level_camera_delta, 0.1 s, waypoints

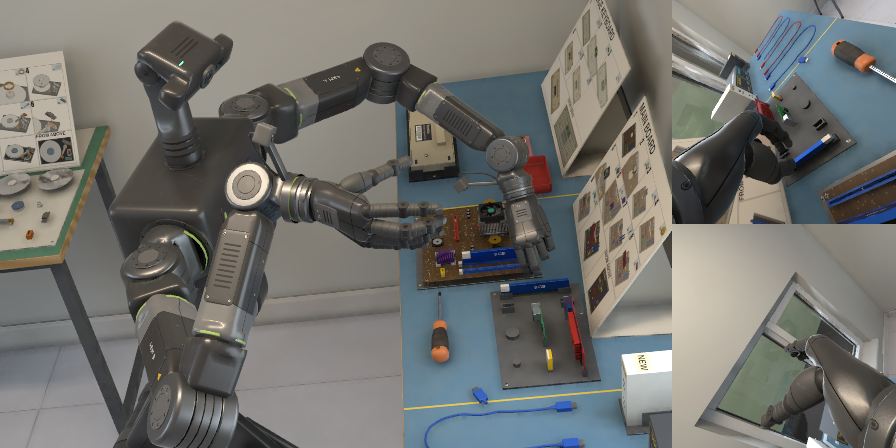R -20 784 1126, 97 -1 26, 26 5 -96, 96, tips 15 -12 123, 21 106 124, 4 106 125, -13 107 122, -28 104 102. L 168 1352 1631, 20 98 0, 3 -1 100, 17, tips 15 -31 124, 23 -63 126, 6 -63 125, -10 -40 66, -21 -39 59. Base. Camera 1435, -10 59 80, 99 16 0

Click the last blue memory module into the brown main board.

R500500501500500500500 L500515500500500500499t500500500i500500500m500500500r500501500l500500500 B500500500
